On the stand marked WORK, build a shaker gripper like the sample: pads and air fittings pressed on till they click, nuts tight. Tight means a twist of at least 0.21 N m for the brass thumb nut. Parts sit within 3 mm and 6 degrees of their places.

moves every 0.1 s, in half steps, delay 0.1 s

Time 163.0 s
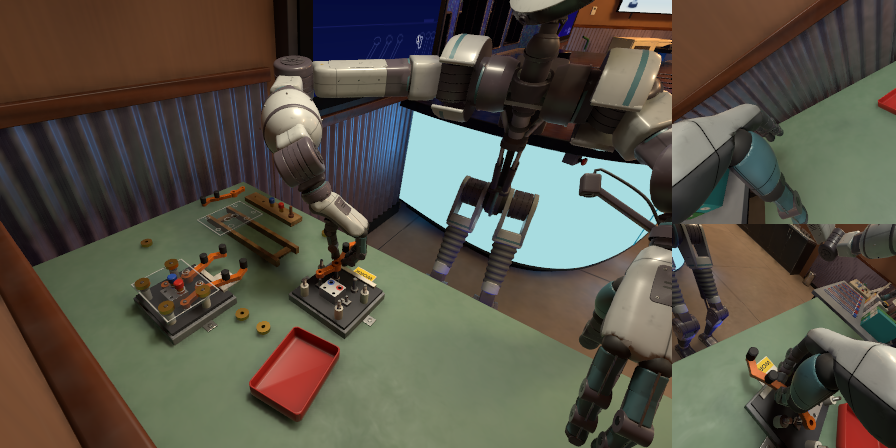C534 R508629407492600503593509464007t522543654i534572654m509570654e471554519 L578591305500600500555500584119t521514652i530370654m506370654e692588351

hold
hold
R500504500
R500508500
R500510500
R500508500
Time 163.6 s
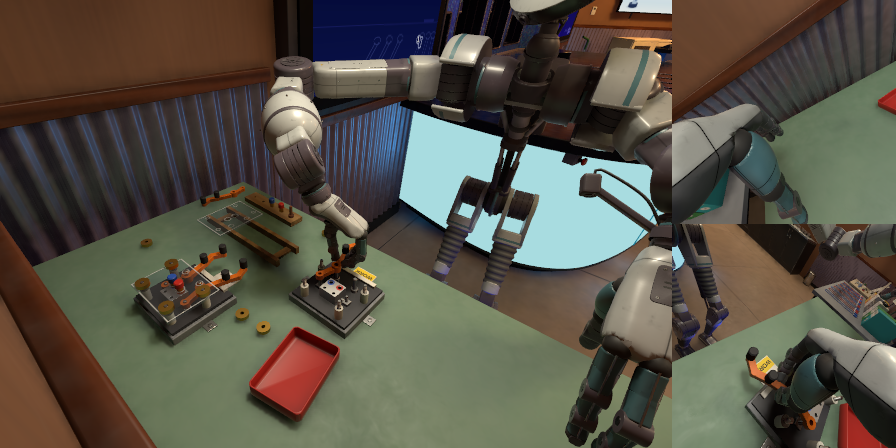C534 R508630407492600503593509464007t522543654i534572654m509570654e471554519 L578591305500600500555500584119t521514652i530370654m506370654e692588351

R502506500
R502506500
R500506500
R500508500e499494496
R500508500e499494496
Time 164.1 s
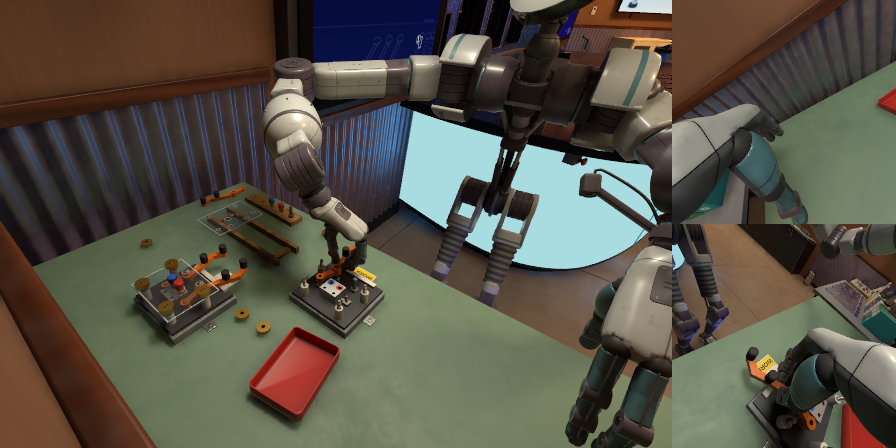C534 R508632407492600503593509464007t522543654i534572654m509570654e471554519 L578591305500600500555500584119t521514652i530370654m506370654e692588351

R500510500
R498508500
R500508500500498500500
R500508500
R500506500
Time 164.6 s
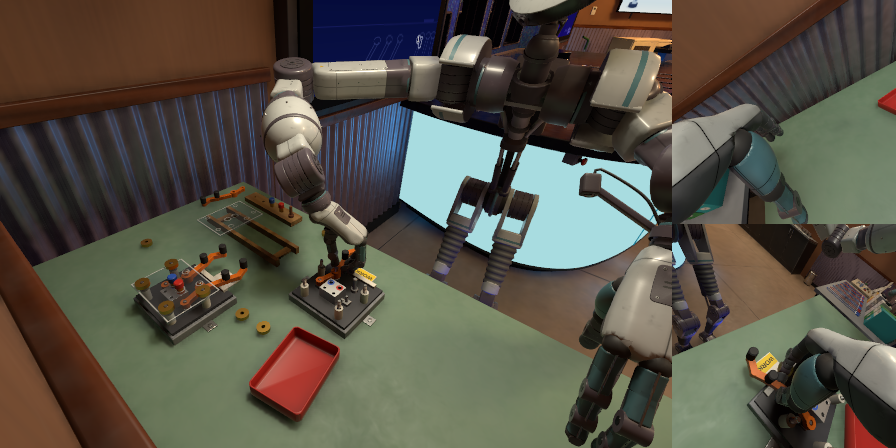C534 R508635407492600503593509465007t522543654i534572654m509570654e471555518 L578591305500600500555500584119t521514652i530370654m506370654e692588351

hold
hold
hold
Rt500509498i499497499m499495498
Rt501500500i500500501m500499500
Rt500499500i500501500m500501500
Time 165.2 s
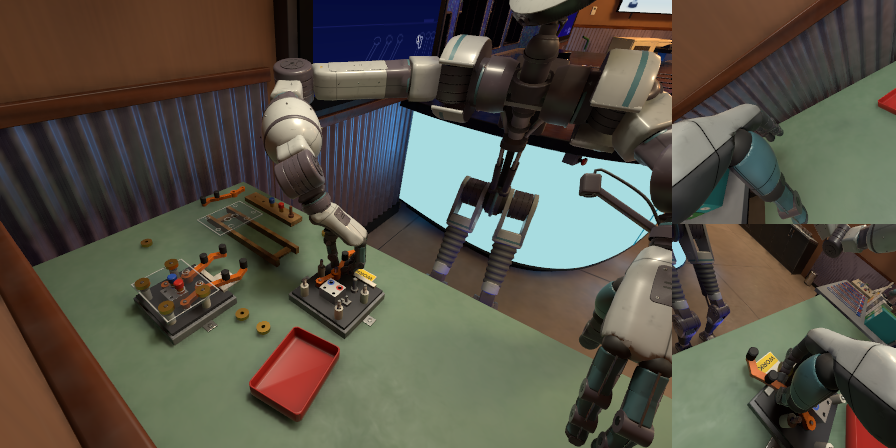C534 R508635407491600503593509465009t522542654i534572655m509571654e471555518 L578591305500600500555500584119t521514652i530370654m506370654e692588351

R500496500
R500484500t500500499i500501499m500501499
R500468500i500502500m500501500
R500456500500502500500t500495500i500505500m500506500
R497448503500508500500t499493500i500508500m500509500
